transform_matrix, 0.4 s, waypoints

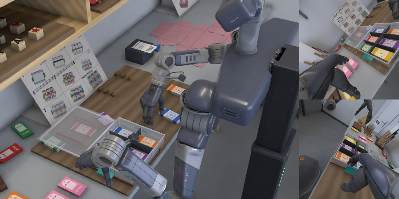R 361 -23 92, -12 0 -99, 12 99 -1, 64, tips 15 7 125, 24 86 126, 6 86 126, -10 41 66, -21 39 59. L 342 401 173, 0 0 -100, -94 34 0, 96, tips 15 12 123, 21 -106 124, 4 -106 125, -13 -107 122, -28 -104 102. Base. Camera -250 1098 1188, 39 -68 -62, -87 -50 0
right matrix: -0.985 0.121 -0.120 0.361 0.122 0.993 0.005 -0.023 0.120 -0.010 -0.993 0.092; gripper: 0.064; thumb: 0.015 0.007 0.125; index: 0.024 0.086 0.126; middle: 0.006 0.086 0.126; ring: -0.010 0.041 0.066; little: -0.021 0.039 0.059
left matrix: -0.344 -0.939 0.004 0.342 -0.939 0.344 -0.002 0.401 0.001 -0.004 -1.000 0.173; gripper: 0.096; thumb: 0.015 0.012 0.123; index: 0.021 -0.106 0.124; middle: 0.004 -0.106 0.125; ring: -0.013 -0.107 0.122; little: -0.028 -0.104 0.102
base: 0.000 0.000 0.000

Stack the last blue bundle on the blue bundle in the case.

right matrix: -0.988 0.151 -0.027 0.376 0.151 0.988 -0.002 -0.117 0.026 -0.006 -1.000 0.076; thumb: 0.015 0.008 0.125; little: -0.021 0.040 0.059
left matrix: -0.344 -0.939 0.004 0.342 -0.939 0.344 -0.001 0.401 0.000 -0.004 -1.000 0.173
